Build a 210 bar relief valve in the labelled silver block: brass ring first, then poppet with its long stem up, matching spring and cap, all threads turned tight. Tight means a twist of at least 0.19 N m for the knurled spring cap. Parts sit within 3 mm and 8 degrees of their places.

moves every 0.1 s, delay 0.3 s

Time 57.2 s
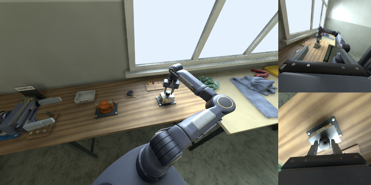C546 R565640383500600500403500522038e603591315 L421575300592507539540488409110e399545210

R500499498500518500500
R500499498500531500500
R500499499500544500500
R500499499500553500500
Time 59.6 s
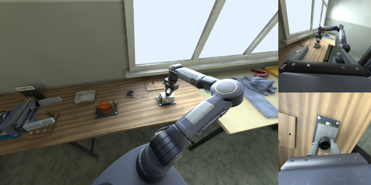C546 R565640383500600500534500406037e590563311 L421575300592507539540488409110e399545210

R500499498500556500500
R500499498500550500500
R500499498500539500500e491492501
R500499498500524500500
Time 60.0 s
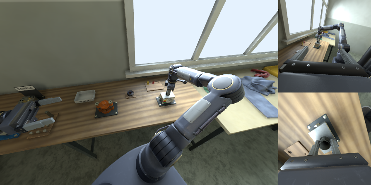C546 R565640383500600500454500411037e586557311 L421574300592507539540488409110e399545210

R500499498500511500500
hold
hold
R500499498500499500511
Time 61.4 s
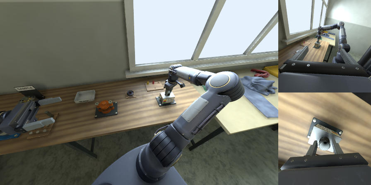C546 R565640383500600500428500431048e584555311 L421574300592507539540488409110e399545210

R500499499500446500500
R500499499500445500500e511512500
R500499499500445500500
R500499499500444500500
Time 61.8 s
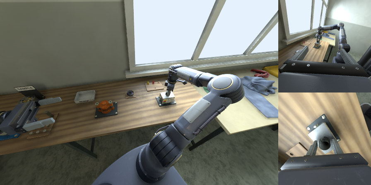C546 R565640383500600500487500401048e588560311 L421575300592507539540488409110e399545210

R500499499501444500500e510513500
R501500499500443500500
R500500499500443500500
R500499499500445500500e509513501
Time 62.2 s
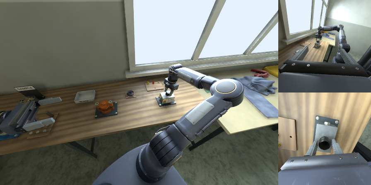C546 R565640383500600500563500422048e592565311 L421574300592507539540488409110e399545210

R500499498500444500500
R500499499500444500500
R500499499500444500500
R500499499500444500500
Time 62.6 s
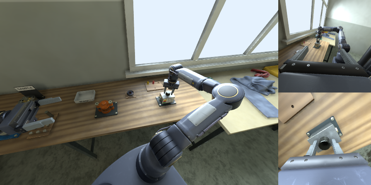C546 R565640383500600500600500494048e596571312 L421574300592507539539488409110e399545210

R500499499500444500500
R500499499500445500500e505511502
R500499499500445500500
R499500499500444500500
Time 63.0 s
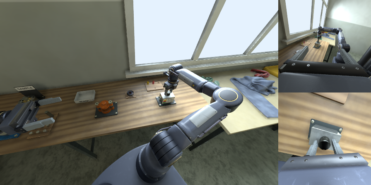C546 R565640383500600500572500569048e600578313 L421574300592507539540488409110e399545210

R499500499500443500500
R500499499500443500500
R500499498500444500500
R500499499500445500500
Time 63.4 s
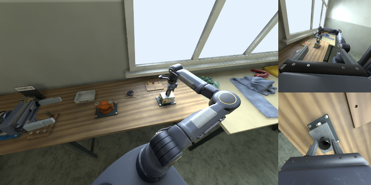C546 R565641383500600500499500600048e602584313 L421575300592507539540488409110e399545210

R500499499500445500500
R500499499500445500500
R500499498500454499500
R500499499500468499500
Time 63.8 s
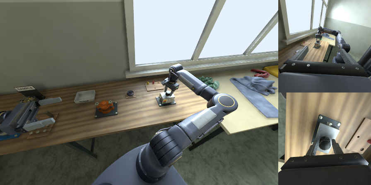C546 R565641383500600500426500568048e603589314 L421575300592507539540488409110e399545210

R500499499500483500500
hold
hold
R500499499500500500500
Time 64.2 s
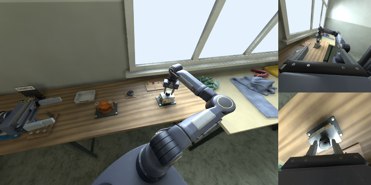C546 R565641383500600500403500523048e603591315 L421575300592507539540488409110e399545210

hold
hold
R500499499500500500476
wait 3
R500499498
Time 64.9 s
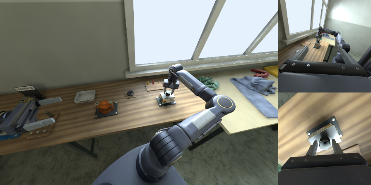C546 R565641383500600500403500522048e603591315 L421575300592507539540488409110e399545210

hold
R500499498500502500500
R500499498500512500500
R500499498500524500500
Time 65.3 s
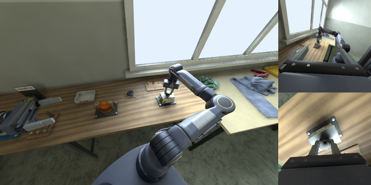C546 R565641383500600500403500522037e603591315 L421575300592507539540488409110e399545210

R500499498500538500500
R500499498500550500500
R500499498500555500500
R500499498500557500500
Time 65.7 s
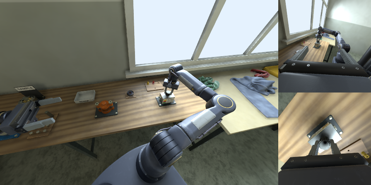C546 R565641383500600500415500553037e603589315 L421575300592507539540488409110e399545210

R500499498500555500500
R500499498500555500500
R500500499500556500500
R500500499500556500500
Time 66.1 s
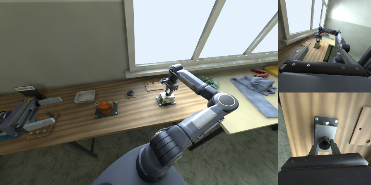C546 R565641383500600500480500598037e602585314 L421575300592507539540488409110e399545210

R500500499500556500500
R500500499500556500500
R500500499500555500500
R500500499500555500500e492483498
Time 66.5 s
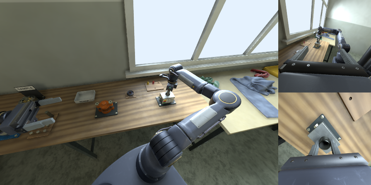C546 R565641383500600500559500580037e600579313 L421575300592507539540488409110e399545210

R500500499500556500500
R500500499500557500500
R500500499500557500500
R500500499500556500500
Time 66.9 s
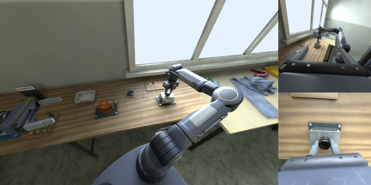C546 R565641383500600500599500512037e597573312 L421575301592507539540488409110e399545211

R500500499500555500500
R500500499500556500500e488484499
R501500499500557500500
R501500499500557500500
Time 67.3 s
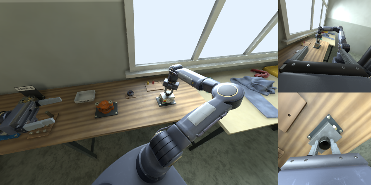C546 R565641383500600500577500436037e594567312 L421575300592507539540488409110e399545210

R501500499500555500500
R501500499500556500500e487486500
R501500499500556500500
R501500498500555500500
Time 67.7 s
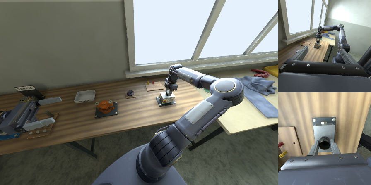C546 R565641383500600500504500400037e589561311 L421575300592507539540488409110e399545210

R501500498500545500500
R501500498500532500500
R501500498500518500500
hold
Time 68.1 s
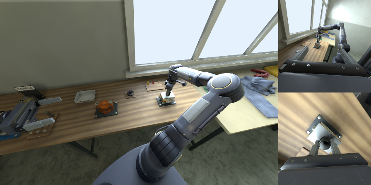C546 R565641383500600500435500424037e585556311 L421574300592507539540488409110e399545210

hold
R501500498500500500511
hold
hold
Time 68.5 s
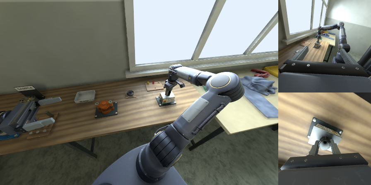C546 R565641383500600500423500436037e584556311 L421574300592507539540488409110e399545210

hold
hold
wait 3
R500499499
hold
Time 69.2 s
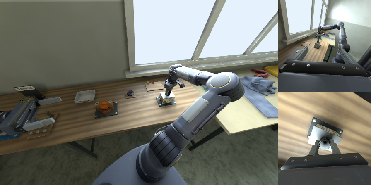C546 R565641383500600500423500436040e584556311 L421574300592507539540488409110e399545210

R499499499500497500500
R500499499500488500500e500500501
R500499499500477500500
R500499499500462500500
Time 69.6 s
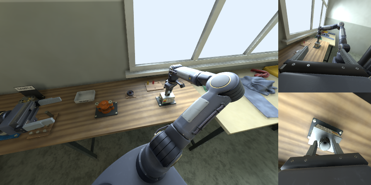C546 R565641383500600500423500436048e584556311 L421574300592507539540488409110e399545210

R500499499500451500500
R501499499500445500500e510511500
R500499499500445500500
R500499499500444500500
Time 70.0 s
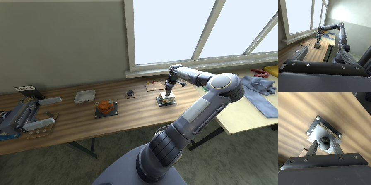C546 R565641383500600500457500410048e587559311 L421575300592507539540488409110e399545210

R500500499500444500500e511513500
R500500499501445500500
R500499499500445500500
R500499499500444500500
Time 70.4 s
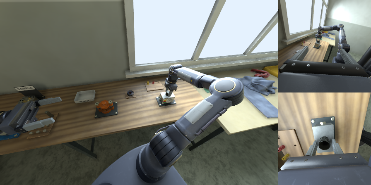C546 R565641383500600500537500407048e591564311 L421574300592507539539488409110e399545210

R500499499500444500500e508512501
R500499498500445500500
R500499499500444500500
R500500499500444500500
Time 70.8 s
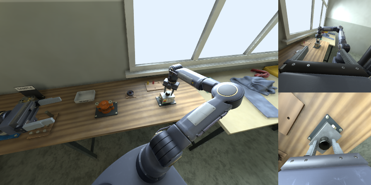C546 R565641383500600500593500464048e596570311 L421574300592507539540488409110e399545210

R500499499500445500500
R500499499500445500500
R500499499500444500500
R500499499500444500500
